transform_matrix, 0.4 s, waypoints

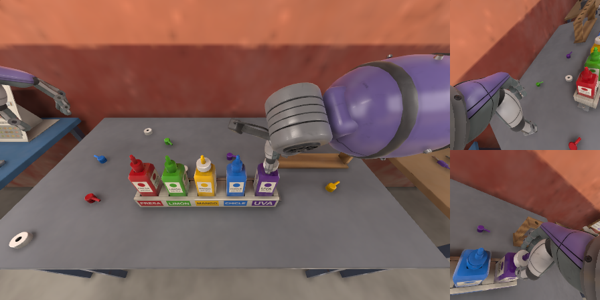R 437 -123 184, 0 0 -100, 89 -46 0, 42, tips 14 17 124, 24 75 125, 6 74 125, -10 42 56. L 491 437 287, 0 0 -100, -86 50 0, 65, tips 15 -7 125, 21 -86 126, 4 -87 126, -12 -86 121. Base. Head 0 45. Camera 177 0 488, 71 0 -71, 0 -100 0
right matrix: 0.459 0.888 0.003 0.437 0.888 -0.459 0.001 -0.123 0.002 0.002 -1.000 0.184; gripper: 0.042; thumb: 0.014 0.017 0.124; index: 0.024 0.075 0.125; middle: 0.006 0.074 0.125; ring: -0.010 0.042 0.056
left matrix: -0.502 -0.865 0.002 0.491 -0.865 0.502 0.000 0.437 -0.001 -0.002 -1.000 0.287; gripper: 0.065; thumb: 0.015 -0.007 0.125; index: 0.021 -0.086 0.126; middle: 0.004 -0.087 0.126; ring: -0.012 -0.086 0.121
base: 0.000 0.000 0.000
head: 0.000 0.786

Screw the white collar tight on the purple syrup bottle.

right matrix: -0.122 0.993 -0.003 0.437 0.993 0.122 -0.003 -0.124 -0.002 -0.003 -1.000 0.184; gripper: 0.044; thumb: 0.015 0.018 0.124; index: 0.024 0.076 0.125; middle: 0.006 0.075 0.125; ring: -0.010 0.041 0.063
left index: 0.021 -0.087 0.126; ring: -0.012 -0.087 0.121
